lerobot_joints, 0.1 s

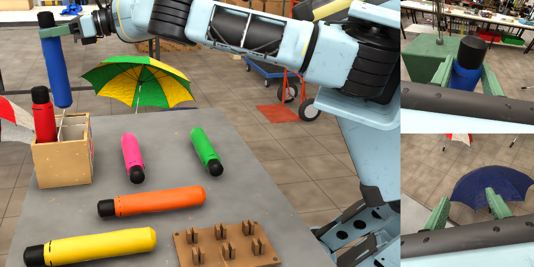R joints 140 57 -107 98 -122 66 65, 666 -395 321, 73 -23 -64, -29 -96 2, 65. L joints 129 9 -111 61 27 -77 95, 794 173 358, 85 50 -16, 49 -87 -7, 48. Torso joints 403. Base. Camera 80 968 548, 33 -85 -42, -93 -36 1
{"right_j1.pos": 139.8, "right_j2.pos": 57.2, "right_j3.pos": -107.2, "right_j4.pos": 97.9, "right_j5.pos": -122.5, "right_j6.pos": 65.5, "right_j7.pos": 65.4, "right_grip.pos": 59, "left_j1.pos": 129.2, "left_j2.pos": 9.2, "left_j3.pos": -110.8, "left_j4.pos": 61.4, "left_j5.pos": 26.7, "left_j6.pos": -77.1, "left_j7.pos": 94.6, "left_grip.pos": 43, "t1.pos": 403.0, "forward.pos": 0.0, "left.pos": 0.0, "turn_left.pos": 0.0}

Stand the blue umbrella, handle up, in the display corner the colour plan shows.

{"right_j1.pos": 139.8, "right_j2.pos": 57.3, "right_j3.pos": -107.2, "right_j4.pos": 98.0, "right_j5.pos": -122.5, "right_j6.pos": 65.5, "right_j7.pos": 65.4, "right_grip.pos": 59, "left_j1.pos": 127.2, "left_j2.pos": 6.9, "left_j3.pos": -111.4, "left_j4.pos": 54.4, "left_j5.pos": 23.9, "left_j6.pos": -76.1, "left_j7.pos": 98.1, "left_grip.pos": 34, "t1.pos": 403.4, "forward.pos": -0.1, "left.pos": 0.0, "turn_left.pos": 0.0}
